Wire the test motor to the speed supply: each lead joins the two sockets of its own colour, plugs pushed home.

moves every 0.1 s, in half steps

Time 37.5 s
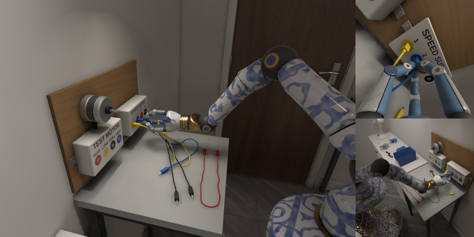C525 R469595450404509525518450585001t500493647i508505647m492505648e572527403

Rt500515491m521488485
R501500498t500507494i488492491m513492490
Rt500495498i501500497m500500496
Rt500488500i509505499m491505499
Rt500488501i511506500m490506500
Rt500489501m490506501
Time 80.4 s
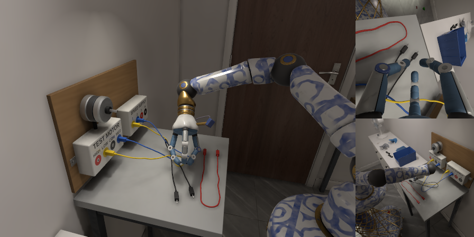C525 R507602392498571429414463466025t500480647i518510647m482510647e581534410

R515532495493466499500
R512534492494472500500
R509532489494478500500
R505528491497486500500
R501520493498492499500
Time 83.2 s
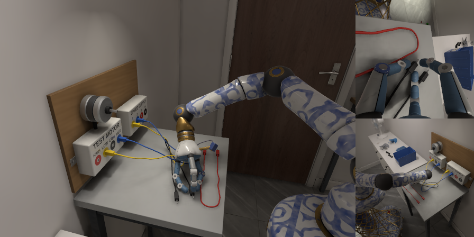C525 R513619381510567427421461453023t500481646i518510647m484509647e578543412

Rt500513502
Rt500510501m507495498
Rm511489495
Rm513486494
hold
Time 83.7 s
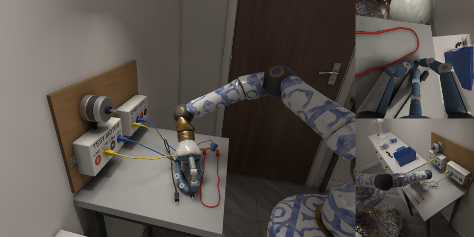C525 R513619381510567427421461453015t500489650i518510647m489510650e578543412

Rm511487493
hold
Rm510487493
hold
hold
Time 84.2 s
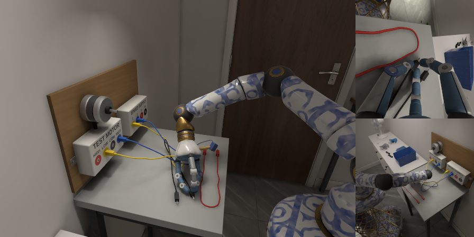C525 R513619381510567427421461453015t500489650i518510647m490510650e578543412

R500486500
R499470502500504500500
R496454502500514500500
R492448503500524500500t500508497m508488494
R486452507500532500500m507489495
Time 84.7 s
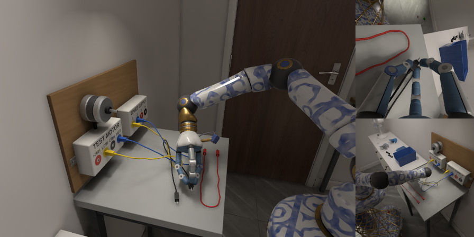C525 R511610381501567426416461463015t500487651i518510647m491509649e582537411

R482462508498536499500
R479468509498538499500
R478472510500540500500
R475476510500540500500
R472480510499540502500
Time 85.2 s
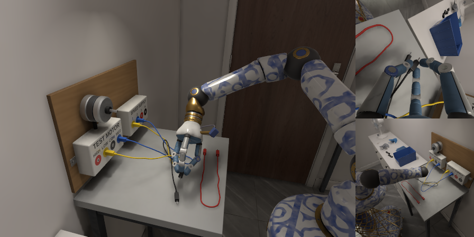C525 R505602384476567430408462494015t500487651i518510647m491509649e590528410

R471484512499540502500
R471486512500540500500
R468486512498540499500
R468488512500540500500
R470488511500538500500
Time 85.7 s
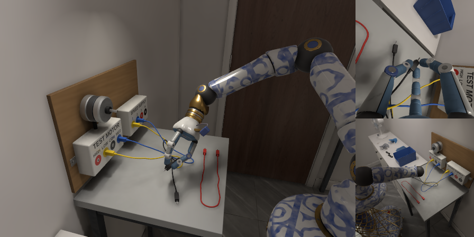C525 R497599387455567441411462524015t500487651i518510647m491509649e595522407

R470488511500538500500
R467488511500540500500
R467488511500540500500
R470488511500540500500
R470490511500540500500
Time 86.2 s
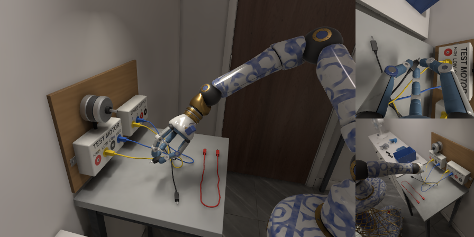C525 R487596391436567462427462556015t500487651i518510647m491509649e596515402

R467490511500540500500
R467488511500540500500
R467488511500540500500
R467490508500540500500
R467492508500540500500
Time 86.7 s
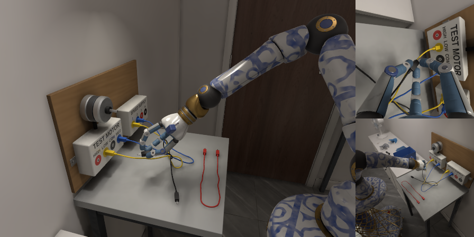C525 R477593394427567486451463579015t500487651i518510647m491509649e591507394

R465492510502540501500
R465494510502538501500
R464496508500538500500
R467498508500536500500
R468498506501534498500
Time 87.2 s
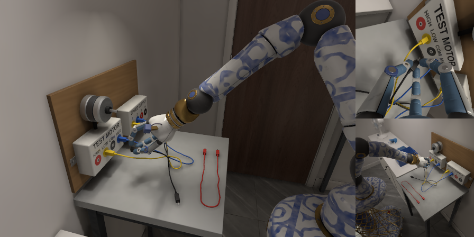C525 R468592397426566511480463591015t500487651i518510647m491509649e579501383

R469500508501528498500
R468500506500522500500
R472500508502514501500
R476500506503508500500
R486500504
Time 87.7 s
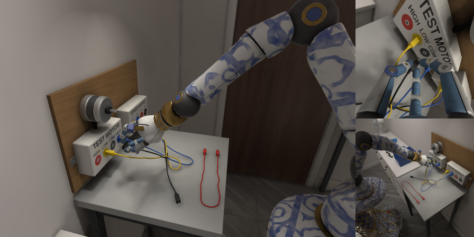C525 R461592399428566522493462592015t500487651i518510647m491509649e568499373

R494500500
hold
hold
hold
R495500503499500502500
R489498506
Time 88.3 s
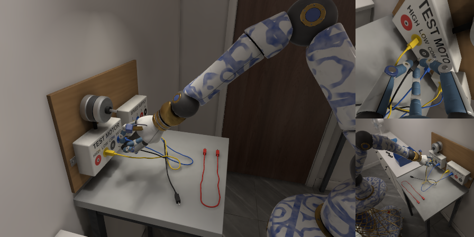C525 R460592399428566522494462592015t500487651i518510647m491509649e567500372

R486500507500498503500
R486500504500498503500
R488498505
R489498504
R490502502
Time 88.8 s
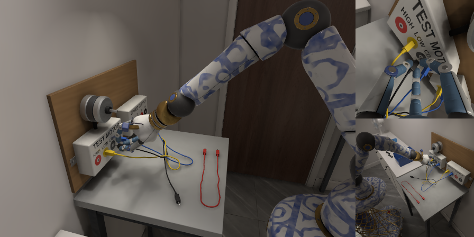C525 R457592401427565521493462592015t500487651i518510647m491509649e565502374

R493504505
R495504506
R493504505
R492502503
R493498502
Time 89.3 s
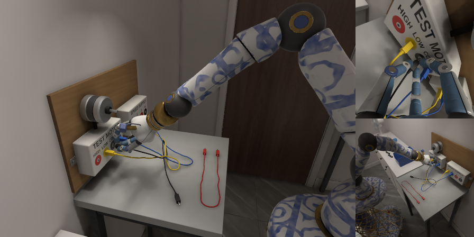C525 R455593402427565521493463592015t500487651i518510647m491509649e563503374

R492498501
R490498502
R489500504
R490500502
hold
